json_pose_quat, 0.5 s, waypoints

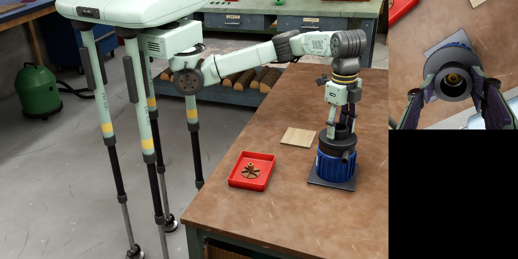R 792 -38 160, 0 0 -100, 31 95 0, 53. Base. Camera 1107 -1028 752, -56 66 -50, 79 61 -8
{"arm": {"position": [0.792, -0.038, 0.160], "rotation": [0.001, 0.155, 0.988, 0.001], "gripper": 0.053}, "base": [0.000, 0.000, 0.000]}

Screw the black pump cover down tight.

{"arm": {"rotation": [0.001, 0.169, 0.986, 0.001], "gripper": 0.066}}
